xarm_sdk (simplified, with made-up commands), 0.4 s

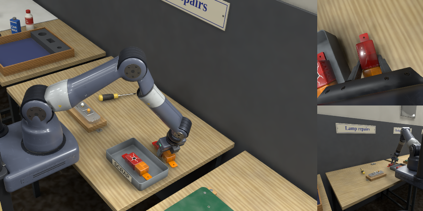R 506 -207 20, 8 41 -91, 98 -17 1, 45. Base. Camera -383 -1091 1136, 56 60 -57, 76 -64 8
arm.set_servo_cartesian([505.9, -206.5, 19.7, 179.6, -24.9, 80.2])
arm.set_gripper_position(351)
base.move(0.0, 0.0, 0.0)

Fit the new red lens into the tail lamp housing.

arm.set_servo_cartesian([491.5, -162.1, 75.4, 179.6, -24.9, 81.1])
arm.set_gripper_position(312)
base.move(-0.2, -0.2, 0.0)
